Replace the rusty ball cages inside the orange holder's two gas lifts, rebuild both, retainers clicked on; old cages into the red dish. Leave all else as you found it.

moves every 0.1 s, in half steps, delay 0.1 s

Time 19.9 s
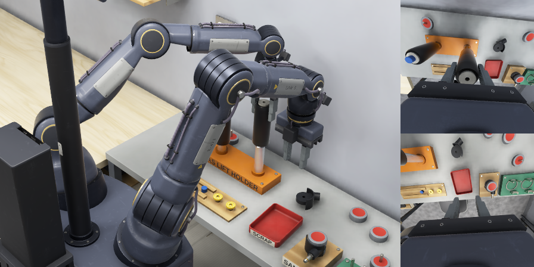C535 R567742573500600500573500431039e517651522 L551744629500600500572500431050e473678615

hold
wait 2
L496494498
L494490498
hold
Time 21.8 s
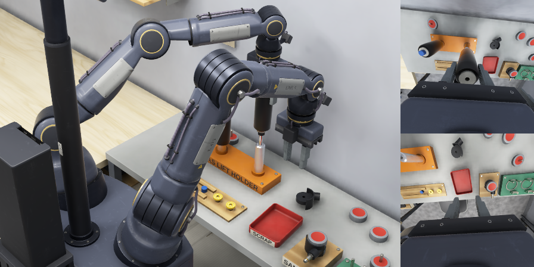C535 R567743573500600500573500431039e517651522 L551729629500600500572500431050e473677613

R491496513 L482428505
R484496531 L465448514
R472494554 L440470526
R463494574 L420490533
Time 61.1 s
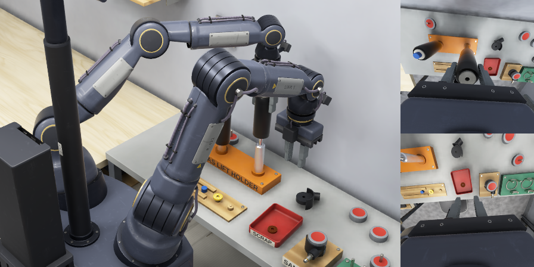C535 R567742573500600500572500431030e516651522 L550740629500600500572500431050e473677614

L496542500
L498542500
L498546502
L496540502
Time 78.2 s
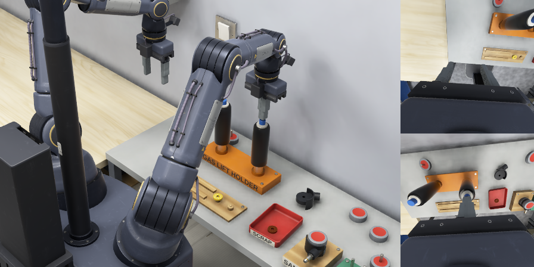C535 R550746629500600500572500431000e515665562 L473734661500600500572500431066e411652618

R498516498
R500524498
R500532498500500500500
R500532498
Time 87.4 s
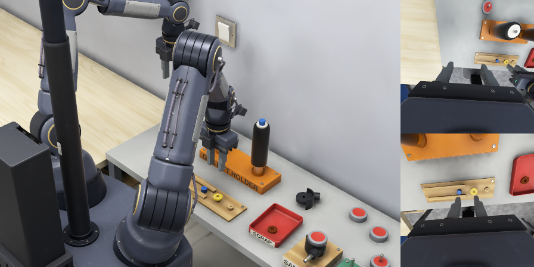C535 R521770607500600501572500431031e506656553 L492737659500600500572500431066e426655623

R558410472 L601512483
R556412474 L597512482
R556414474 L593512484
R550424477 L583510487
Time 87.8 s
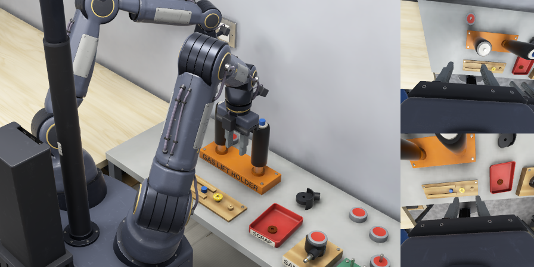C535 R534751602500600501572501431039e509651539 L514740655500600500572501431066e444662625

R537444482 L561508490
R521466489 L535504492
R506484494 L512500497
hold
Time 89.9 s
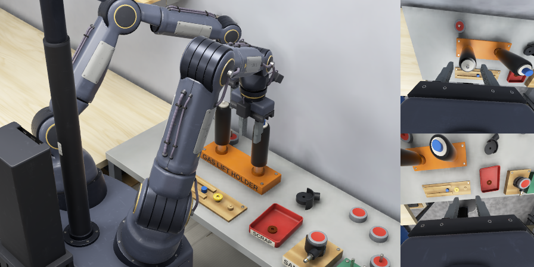C535 R540742599500600500572500431039e510650534 L523752655500600500572500431066e453668627

L498554498
L498536500
L498516500
hold
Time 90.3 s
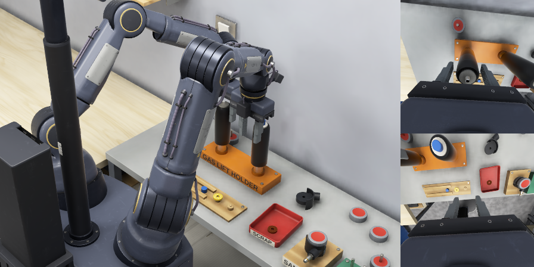C535 R540742599500600500572500431039e510650534 L523763655500600500572500431066e456671629

hold
L498498498500500500460
L498498498500500500460
L498498498500500500460
L498498500500500500460
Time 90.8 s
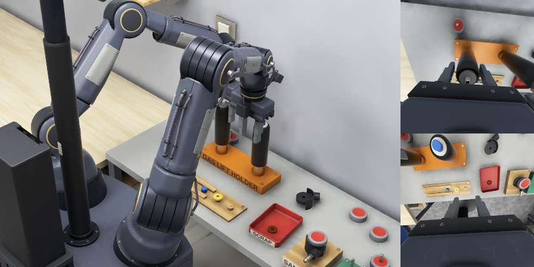C535 R540742599500600500572500431039e510650534 L523763655500600500573500431052e456671628

L498498500500500500490
L498498500500500500490
L498498500500500500490
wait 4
L498488500
L498476498
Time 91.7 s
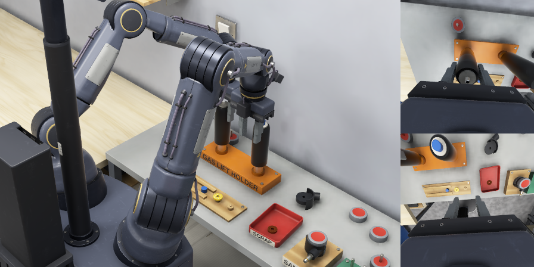C535 R540742599500600500572500431039e510650534 L523763655500600500572500431050e456671629

L498462498
L498452498
L498438498
L498432498
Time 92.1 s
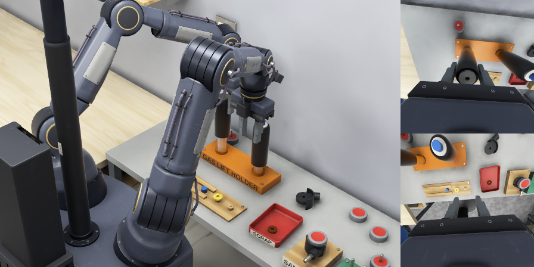C535 R540742599500600500572500431039e510650534 L523754655500600500572500431050e455669627

L498442498
L498462498
L498480498
hold
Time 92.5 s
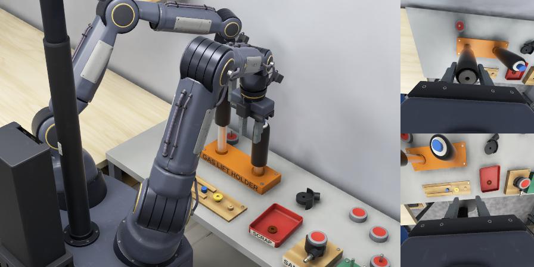C535 R540742599500600500572500431039e510650534 L523744654500600500572500431050e452666625

hold
hold
L500494500
L502490500
hold
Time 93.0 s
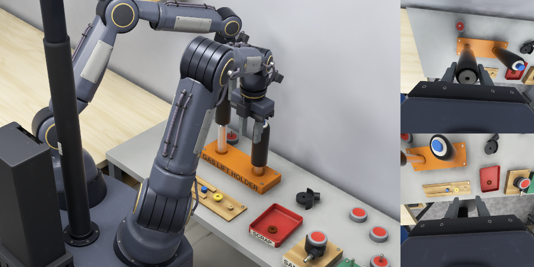C535 R540742599500600500572500431039e510650534 L523743655500600500573500431050e452666625

hold
hold
L496488498
L496478498
L498474498
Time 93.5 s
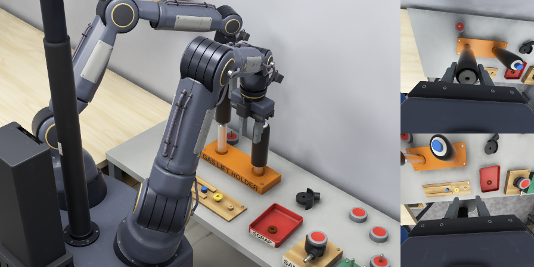C535 R540742599500600500572500431039e510650534 L523742655500600500573500431050e452666625

L498474498
L498472498
L498470498
L498460498
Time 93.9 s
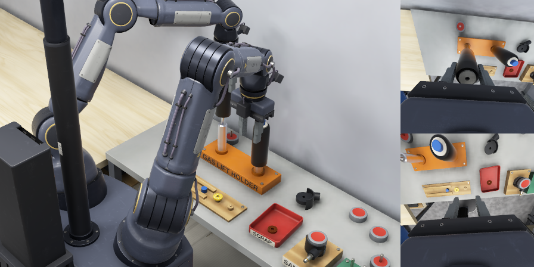C535 R540742599500600500572500431039e510650534 L523736654500600500573500431050e451665624

L498444498
L498426498
R498498502 L494416500
R491498513 L478432503
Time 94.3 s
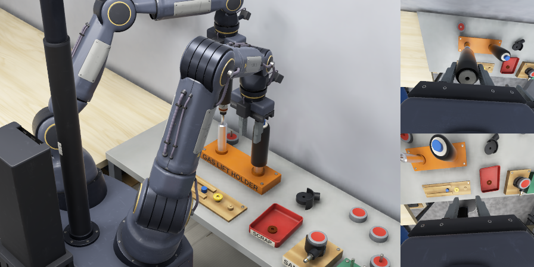C535 R540742599500600500572500431039e510650534 L523723654500600500572500431050e451664623

R484498529 L458456505
R474496552 L431480511
R465494574 L409494514
R460494584 L397502515
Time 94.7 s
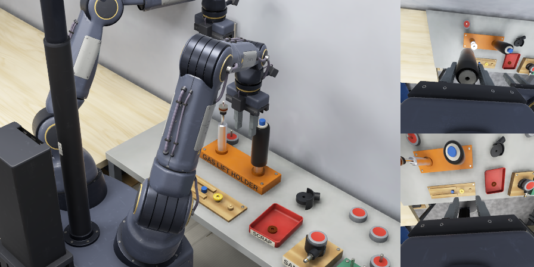C535 R535742610500600500572500431039e508652543 L509716657500600500572500431050e438658622

R460494590 L391502517
R460494590 L391502517
R460494590 L397502515
R462494590 L405502514
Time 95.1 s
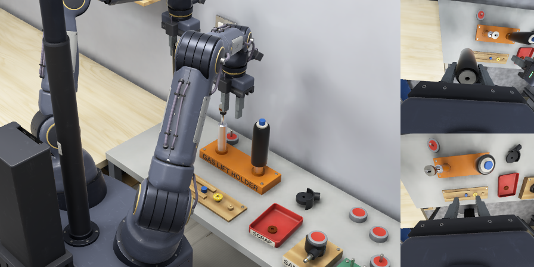C535 R527741628500600500572500431039e506657555 L488717660500600500572500431050e423653620

R464494588 L415500512
R476498583 L437498508
R495504578 L462498503
R510510557 L482498499
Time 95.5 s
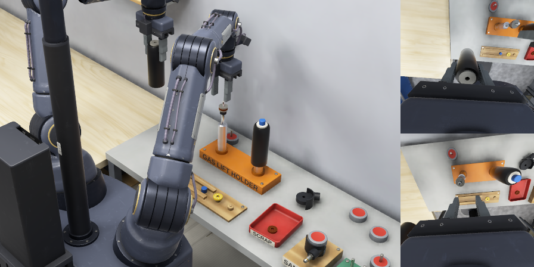C535 R521740650500600500572500431039e503670574 L471717663500600500573500431050e409651615

R518510533
R511504513
hold
R500496496
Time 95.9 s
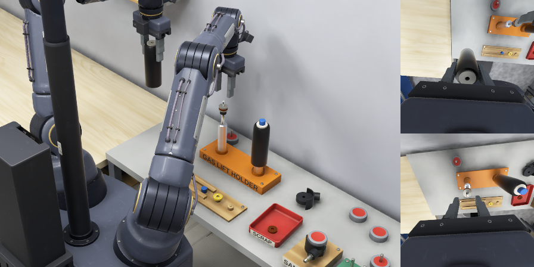C535 R523742655500600500572500431039e504675579 L471718663500600500572500431050e408651615

hold
hold
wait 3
R502498496 L502496496
hold
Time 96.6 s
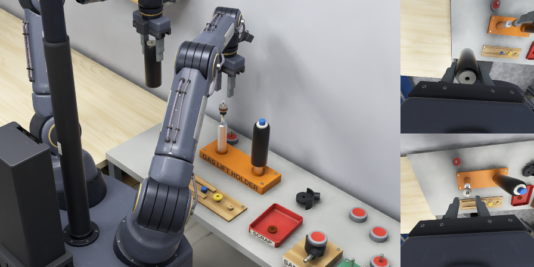C535 R523742655500600500572500431039e504675579 L471718663500600500573500431050e408651615

hold
hold
R498512496
R500528496
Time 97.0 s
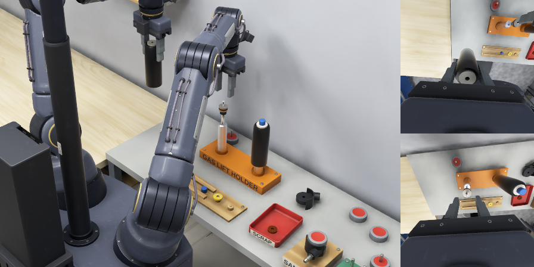C535 R523743654500600500572500431039e504675578 L471717663500600500572500431050e409651615

R500542496
R500548496
R498538496
R500522498
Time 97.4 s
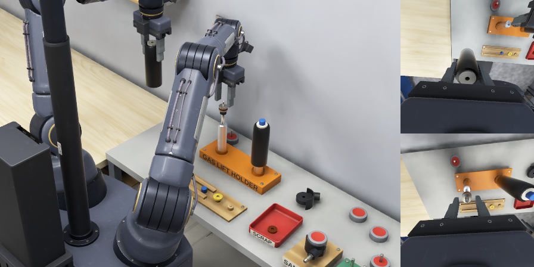C535 R523752654500600500572500431039e504676580 L471717663500600500572500431050e409651615

R500508498
hold
hold
hold
hold
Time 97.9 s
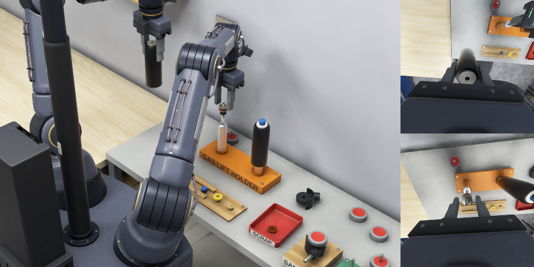C535 R523753654500600500572500431039e505677580 L471717663500600500572500431050e409651615

hold
hold
R500500496500500500461
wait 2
R500498498
hold
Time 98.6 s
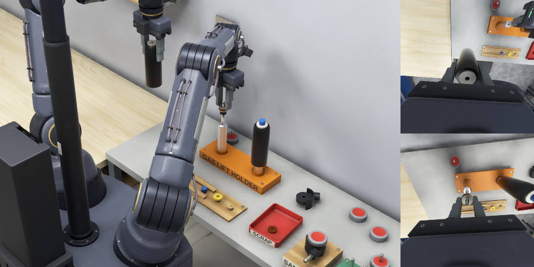C535 R523754654500600500572500431025e505677580 L471717663500600500572500431050e409651615

hold
R500488496
R500472496
R500456496
R500444496
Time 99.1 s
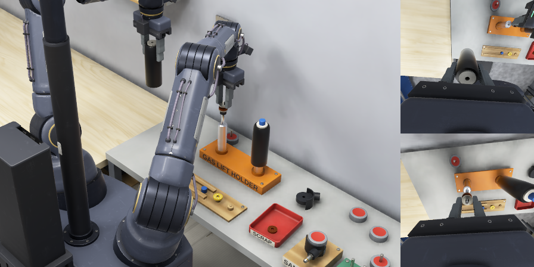C535 R523750654500600500572500431025e504676579 L471717663500600500572500431050e409651615

R495442486
R482452469e484466473
R470472446
R457494425
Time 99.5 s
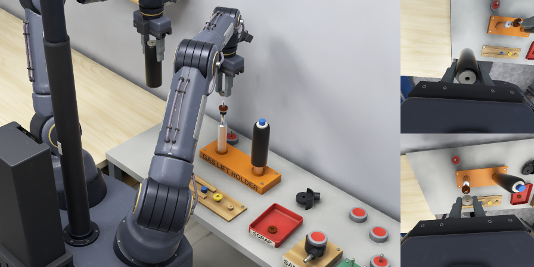C535 R521739650500600500572500431025e501668572 L471717663500600500572500431050e409651615

R454516415
R454534415
R457554423
R464572435
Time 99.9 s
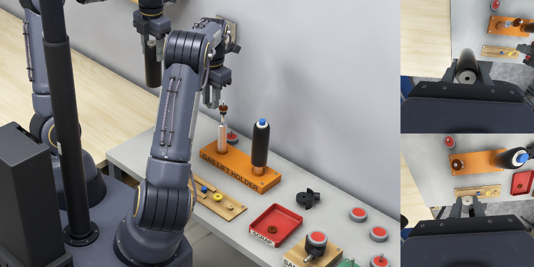C535 R511744633500600501572500431025e498657559 L471717663500600500572500431050e409651615

R475584452
R482596467 L500498496
R489600481
R495600492
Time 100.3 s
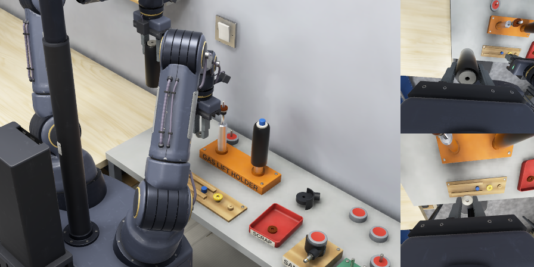C535 R506762624500600500572500431025e497658560 L471718663500600500573500431050e409651615

R498604494
R500602496
R500590498
R500574498
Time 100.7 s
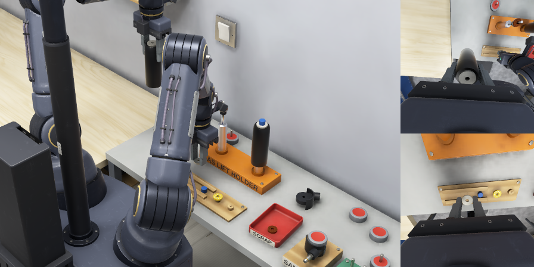C535 R506787623500600500572500431025e498669575 L471718663500600500572500431050e409651615

R500552498
R500534498
R500520498
hold
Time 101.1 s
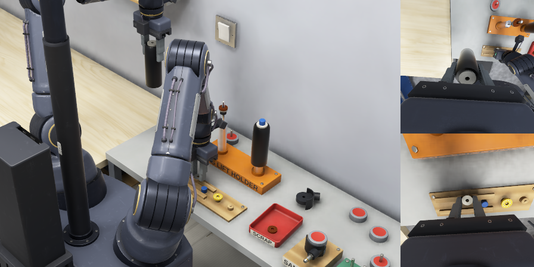C535 R506798623500600500572500431025e499675579 L471718663500600500572500431050e409651615

hold
hold
R500498496500498500514
hold
hold
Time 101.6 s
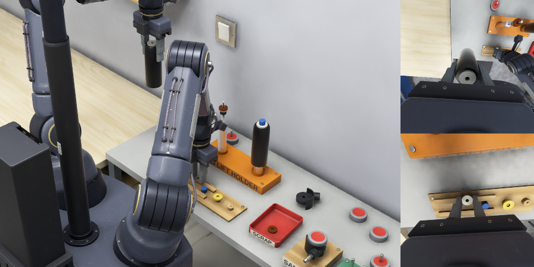C535 R506798623500600500573500431025e499675579 L471718663500600500572500431050e409651615

hold
R500496498
R500482498
R500462498
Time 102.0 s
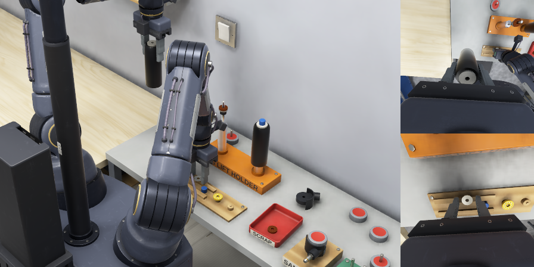C535 R506798623500600500573500432039e499674579 L471718663500600500572500431050e409651615

R500434498
R500412498
R498398498
R500398496
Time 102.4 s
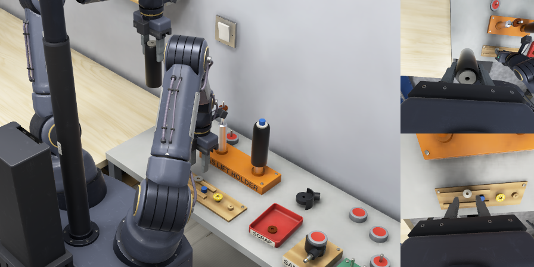C535 R506782623500600500573500431039e498664569 L471718663500600500572500431050e409651615

R502396500
R506396506e491470455
R511398517
R516402529
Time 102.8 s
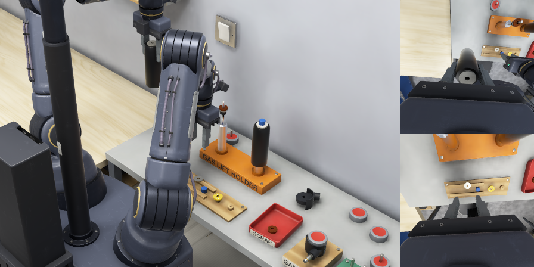C535 R506762624500600500573500431039e497658560 L471718663500600500572500431050e409651615

R527414546
R538428561
R543452571 L500496498
R547468579
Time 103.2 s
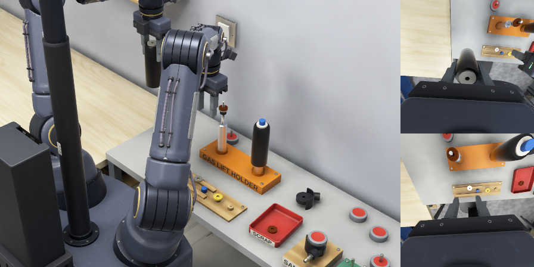C535 R513741636500600500573500431039e499661564 L471718663500600500572500431050e409651615

R545488579
R541506571
R529530546
R515550521
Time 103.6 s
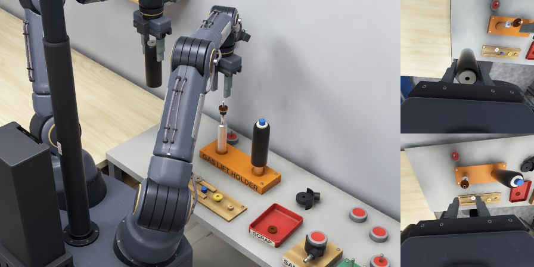C535 R521739651500600499573500432039e503671576 L471717663500600500572500431050e409651615

R504556504
R500556498
R500542498
R500528498
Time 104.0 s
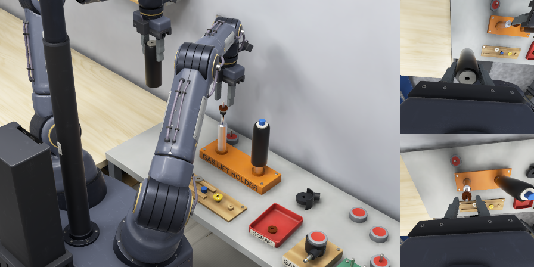C535 R523751654500600500573500432039e504676580 L471717663500600500572500431050e409651615

hold
R498502496
hold
hold
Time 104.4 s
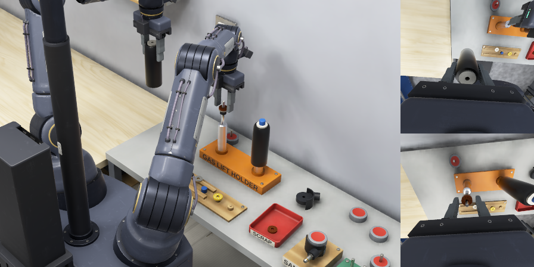C535 R523755654500600500573500432039e504677580 L471717663500600500572500431050e409651615

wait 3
R500498496500502500460
hold
R500498498
hold
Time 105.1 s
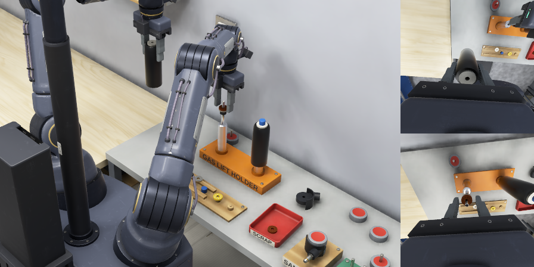C535 R523755654500600500572500431039e504677580 L471717663500600500572500431050e409651615

hold
hold
R500488496
R500470496
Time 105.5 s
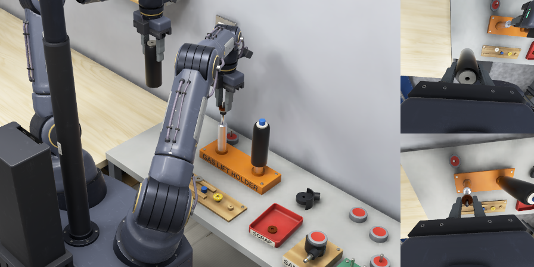C535 R523754654500600500572500431025e504677580 L471717663500600500572500431050e409651615

R500452496
R500440496
R505438486
R516448469
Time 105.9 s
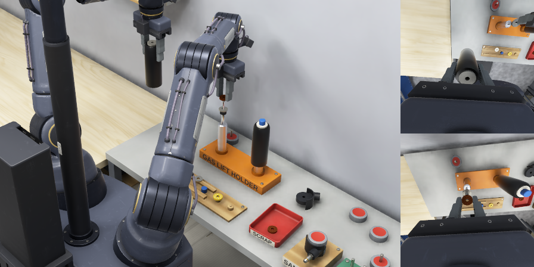C535 R523744654500600500572500431025e504675579 L471717663500600500572500431050e409651615

R530466444
R543484419
R551496403
R553498399
